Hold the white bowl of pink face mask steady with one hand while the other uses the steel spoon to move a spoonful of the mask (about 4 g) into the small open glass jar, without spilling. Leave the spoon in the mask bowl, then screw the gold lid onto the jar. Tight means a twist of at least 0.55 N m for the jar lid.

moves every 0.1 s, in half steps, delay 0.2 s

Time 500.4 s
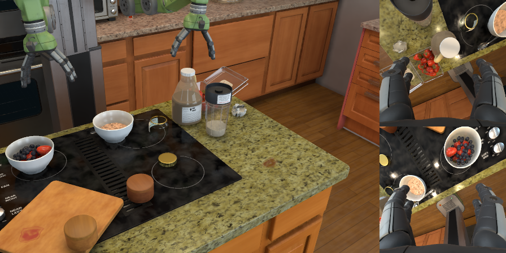C531 R392631531513599489401512492126t518426647i518574647m482574647r482426647e364606603 L505631596492599488402490483126t518574647i518426647m482426647r482574647e466600659

R499498504 L499498504
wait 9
Lt500502499i500498499m500498499r500502499
Lt500510495i500490495m500490495r500510495
Lt500519488i500480489m500480489r500520489
Lt500523483i500475484m500475484r500525484
Lt500518485i500480486m500480486r500520486
hold
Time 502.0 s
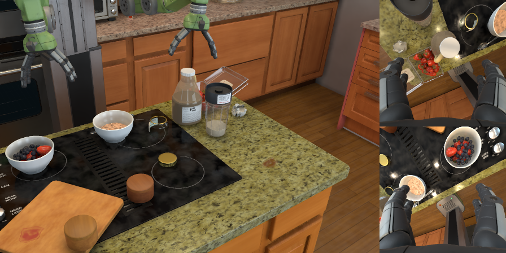C531 R392631531513599489401512492126t518426647i518574647m482574647r482426647e364606603 L505631596492599488402490483126t518591636i518409638m482409638r482591638e466600659

hold
hold
L499498504498504500500
R499502504500502500500t500506500i500494500m500494500r500506500 L499498504497530495500t500494505i500507504m500507504r500493504
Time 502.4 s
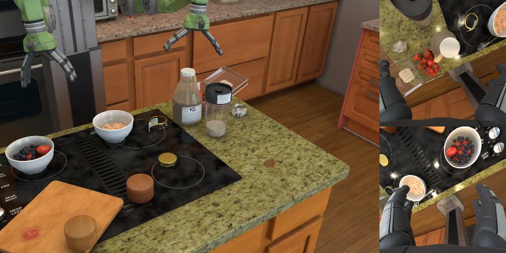C531 R392631531513599489401512492126t518426647i518574647m482574647r482426647e364606603 L505631596492599488402490483126t518601627i518398629m482398629r482602629e466600659

R501506506500506500500t500512500i500489500m500489500r500511500 L500500502495560493500t500488510i500513508m500513508r500487508
R502514509500512500500i500489500m500489500r500511500 L498498502494582491500t500488510r500488508
R504520511502518500500t500509499i500489499m500489499r500511499 L497498504492596488500t500497502i500503502m500503502r500497502
R506524513502522500500t500506500i500489500m500489500r500511500 L497500504490602488500t500487507i500520509m500520509r500480509
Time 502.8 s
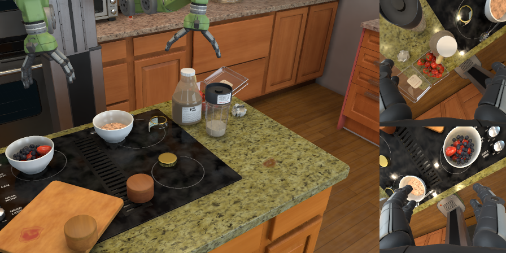C531 R392633532512599489401512496111t518437647i518564647m482564647r482436647e364608604 L505631596491599488403494522126t518591635i518408635m482408635r482592635e465598659

R507528516502524500500t500505500i500489500m500489500r500511500 L499498504490602488500t500499500i500503501m500503501r500496502e497480504
R507530516504526501500t500506500i500488500m500488500r500512500 L501496504491602486500t500487507i500521509m500521509r500478510
R507530516504526501500t500507500i500489498m500489498r500511498 L500498502491602486500t500503499i500494498m500494498r500506498
R507530516502524500500t500508500i500489494m500489494r500511494 L498500502492604488500t500495503i500508504m500508504r500491504
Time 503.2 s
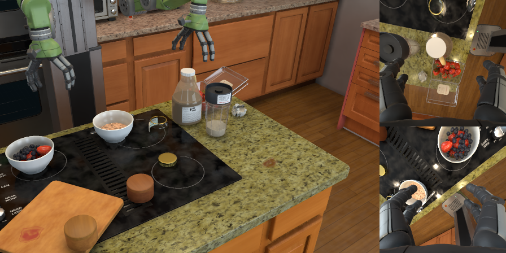C531 R394639534510599489402511514091t518444647i518551647m482551647r482449647e365614606 L505631596492599488445506583126t518585639i518418640m482418640r482581641e464595661

R507530516502524500500t500508500i500488488m500488488r500512488e504520511 L500498502492604488500t500499502i500497500m500497500r500504499e503492496
R507530516504526501500t500508499i500487486m500487486r500513486e502512511 L499498504491602486500t500502499i500495498m500495498r500506497e503502496
R505528515504526501500t500509494i500489489m500489489r500511489e502512511 L499500504491602486500t500505497i500491496m500491496r500510495e502502498
R505528515502526500500t500509491i500489494m500489494r500511494e502512513 L499498504492604488500e503498496
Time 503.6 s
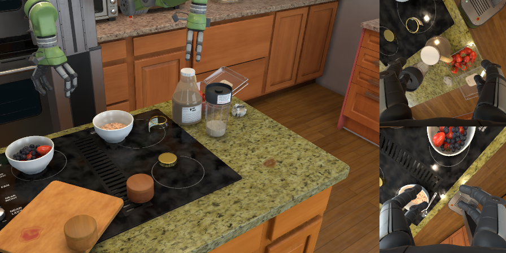C531 R395646537507599490406510533065t518454647i518535636m482535636r482465636e365618608 L505631596492599488519514597126t518582642i518420642m482420642r482580643e464593661

R507530516502526500500t500510488i500490498m500490498r500510498e502514511 L499498504492602488500
R507530516502526500500t500511489e502514509 L497498504490602488500e502498498
R508530514502524500500t500510492i500495500m500495500r500505500e502512509 L498498502491602486500e503504496
R505530515504524501500t500508496i500496500m500496500r500504500e501504504 L500498502491604486500e503506494
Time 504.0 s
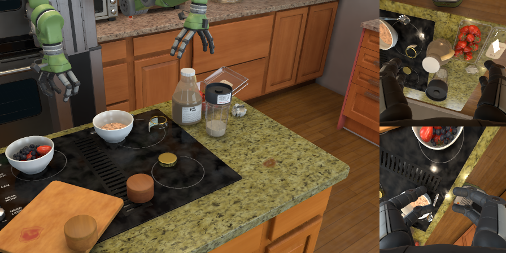C531 R397653540505599490414509551040t518467634i518523630m482523630r482477630e365621611 L505631596491599488582514555126t518587638i518413639m482413639r482587639e464592661

R505530515504526501500t500508499i500497500m500497500r500503500e502498502 L500498502492604486500e503504494
R506530513502526500500t500506500 L499500504492602486500
R507530516502524500500t500505500e501512504 L497500504490602488500e502498498
R507528516502524500500t500504500e502506502 L497498504490602488500e503504496
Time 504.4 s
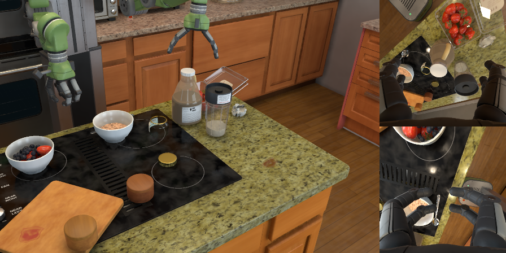C531 R398660543502600492426507566026t518477631i518519630m482519630r482481630e365622614 L505631596492599488598506481126t518587638i518413639m482413639r482587639e464593661

R505530515502526500500t500501499i500496499m500496499r500504499 L499498504491604486500
R505530515502526500500t500506497i500488495m500488495r500512495e502508502 L500498502492604486500e503500496
R505530515502526500500t500501499i500498499m500498499r500502499e502504502 L500498502492600488500e505506495
R507530516502526500500t500501501i500503501m500503501r500497501 L498498502492590488500
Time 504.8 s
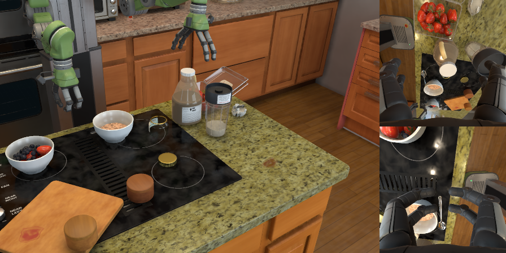C531 R400667545500600494439505579019t518481630i518515629m482515629r482485629e365625616 L505631596492599488557495418126t518587638i518413639m482413639r482587639e464593661

R508530514502524500500 L497500504494574491500
R506528513502524500500 L493502503495546493500
R506528513502526500500i500502501m500502501r500498501 L485506501494520491500
R505530515504526501500e502508500 L475514501492512486500e473542513
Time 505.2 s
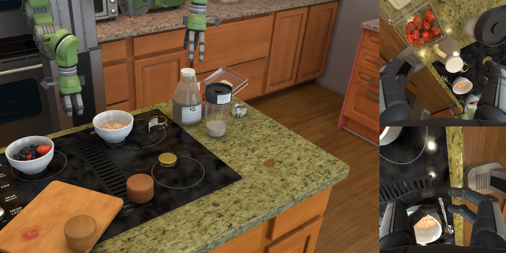C531 R401674548499600496456503590020t518482630i518518630m482518630r482482630e366627617 L505631596492599488506488401126t518587638i518413639m482413639r482587639e463592661

R505530515504524501500 L465522501491514484500
R504526513502522500500 L455528501490518480500
R504520511500520500500 L451530501486522477500
R502516511500514498500 L449532500486524477500
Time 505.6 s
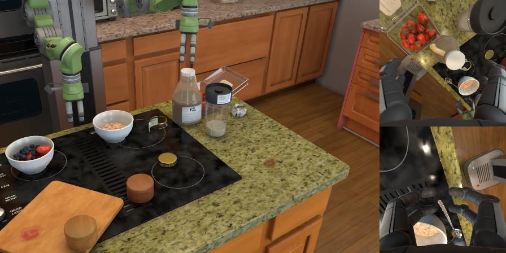C531 R403680551497600498473501596021t518482631i518518630m482518630r482482630e366630618 L498636595503598481493482402126t518587638i518413639m482413639r482587639e455603666

R503508507500508498500 L449534500487522475500
R501504504 L447534498487522475500
Re509546487 L449534498487524475500e455562544
Re509544487 L449534500487524475500
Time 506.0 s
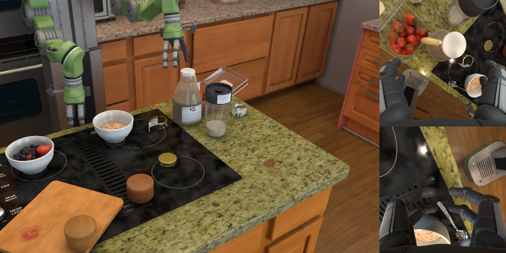C531 R403683552498600499480500598021t518482631i518518630m482518630r482482630e366631618 L488643595516594470472475407126t518587638i518413639m482413639r482587639e443616675

Re509544487 L451534501486524477500
Re509544487 L449534500486524477500
Re509544487 L449534500487522475500
Re509544487 L451532501485522475500
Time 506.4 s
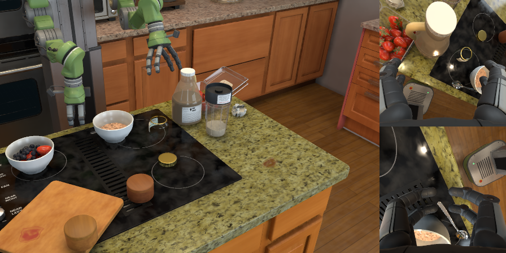C531 R403683552498600499480500598021t518482631i518518630m482518630r482482630e366631618 L477651594526586457451473417126t518587638i518413639m482413639r482587639e434627687

Re509544487 L451534501484524477500
L451536501484524477500
Re508544489 L451534499485524475500
Re508544489 L451534499487524475500
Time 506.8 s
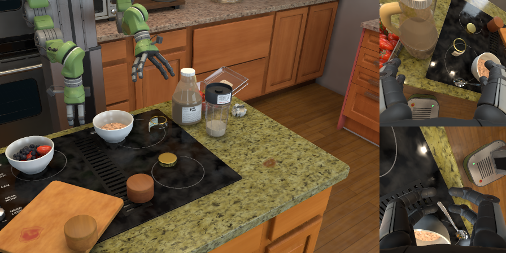C531 R403683552498600499480500598021t518482631i518518630m482518630r482482630e366631618 L467658593533575442433476430126t518587638i518413639m482413639r482587639e428635700

Re508544489 L451536499487524475500
Re508544489 L451534499485524475500
Re508544489 L451534501485524475500
Re508544489 L451534501485524475500
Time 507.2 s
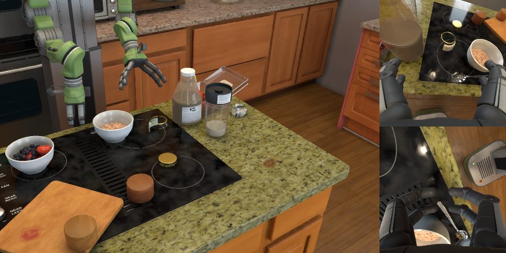C531 R403683552498600499480500598021t518482631i518518630m482518630r482482630e366631618 L456665592535562430418484446126t518587638i518413639m482413639r482587639e426640711

Re508544489 L453534499484522477500
Re508544489 L459530500486520479500
Re508544489 L464526499489518482500
Re508544489 L474518499492514486500
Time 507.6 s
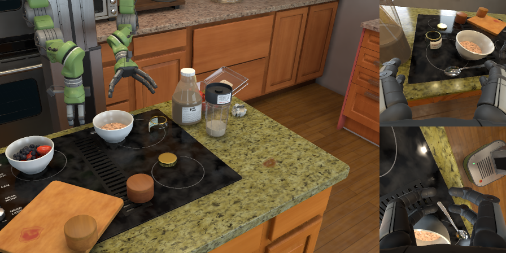C531 R403683552498600499480500598021t518482631i518518630m482518630r482482630e366631618 L447672591532548418408495461126t518587638i518413639m482413639r482587639e426643720

Re508544489 L482512500496510491500
Re508544489
Re508544489 L497500504498502500500
Re508544489
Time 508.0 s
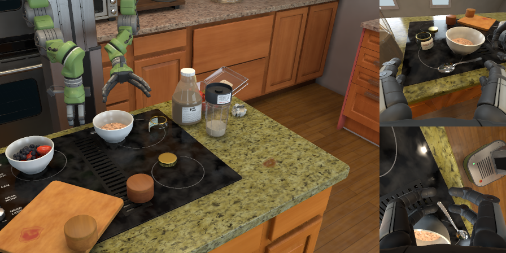C531 R403683552498600499480500598021t518482631i518518630m482518630r482482630e366631618 L442675591529543414405500468126t518587638i518413639m482413639r482587639e427645721

Re508544489
Re508544489
Re508544489
hold
R499498504 L500498502
hold
Re506544489
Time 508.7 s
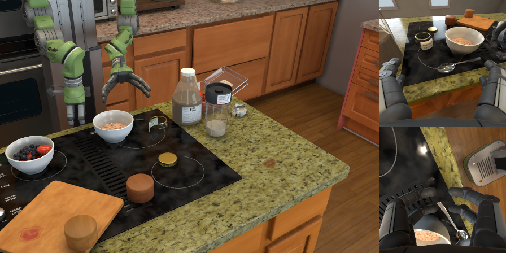C531 R403683552498600499480500598021t518482631i518518630m482518630r482482630e366631618 L442675591529542414405500468126t518587638i518413639m482413639r482587639e427644722

Re508544489
Re508544489
hold
R498498502
R500500502500504500500t500496500i500504500m500504500r500496500
R506506503500510500500
R511516506500518500500
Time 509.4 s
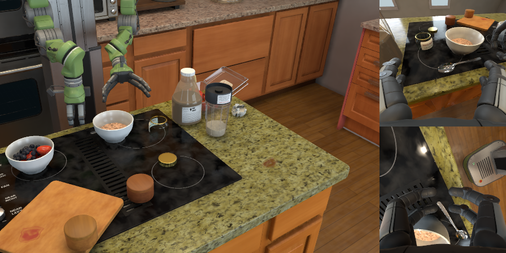C531 R403683552498600499481500598022t518481631i518519631m482519631r482481631e366632618 L442675591529542414405500468126t518587638i518413639m482413639r482587639e427644722

R515524507500526498500
R519526508500528498500
R519526506500524498500
R520524504500514500500
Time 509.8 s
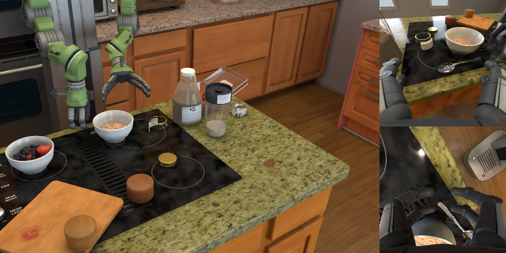C531 R407687553498600500498500600029t518478631i518522631m482522631r482478631e367634618 L442675591529542414405500468126t518587638i518413639m482413639r482587639e427644722

R520522502
R516518499
R510516500500500498500
R504512501
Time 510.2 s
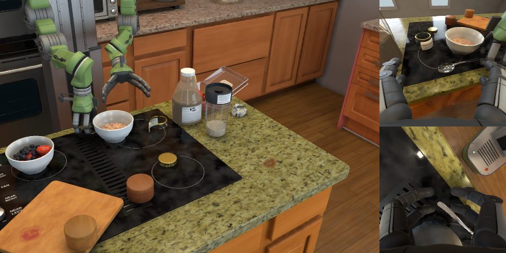C531 R411693553498600500504500600029t518478631i518522631m482522631r482478631e369636617 L442675591529542414405500468126t518587638i518413639m482413639r482587639e427644722

R500510502
hold
hold
R497500506500492500500t500505500i500497500m500498500r500502500
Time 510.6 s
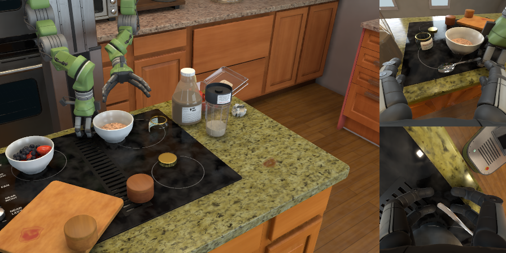C531 R411695553499600501504499600029t518478631i518522631m482522630r482478630e369637616 L442675591529542414405500468126t518587638i518413639m482413639r482587639e427644722

R493500507500484500500t500507500i500495500m500495500r500505500
R490500510500474500500 L500498502
R488500512500468500500i500495500m500495500r500504500
R488500510500470500500t500502500i500495500m500496500r500504500
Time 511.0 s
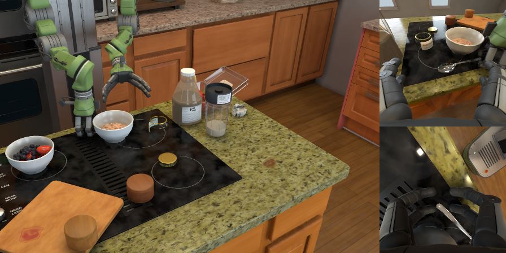C531 R410695554499600500493499600019t518484630i518519631m482518630r482481630e368637618 L442675591529542414405500468126t518587638i518413639m482413639r482587639e427644722

R491500506500478500500i500495500m500496500r500504500
R495500505t500502500i500495500m500496500r500504500
Rt500503500i500495500m500496500r500504500
R500500502500500500500t500503500i500495500m500496501r500504501
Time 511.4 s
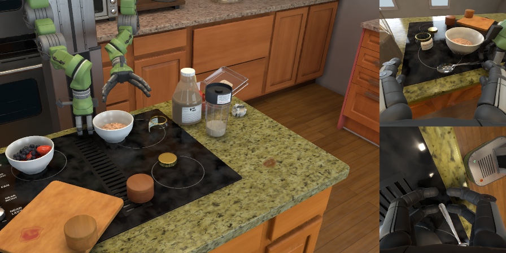C531 R408695555499600500477499597012t518486630i518513630m482514630r482486630e367637619 L442674591529542414405500468126t518587638i518413639m482413639r482587639e427644722

Rt500503500i500495500m500501500r500499500
Rt500504500i500495500r500499500
Rt500504500i500495500m500501500
Rt500504500
